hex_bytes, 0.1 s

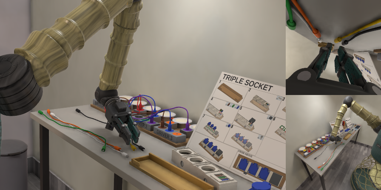R -18 531 1570, 45 44 -77, 88 -7 47, 20. Camera 1422, 1 24 97, 100 -4 0

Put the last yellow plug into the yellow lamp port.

8217E48057CE7F7867D24
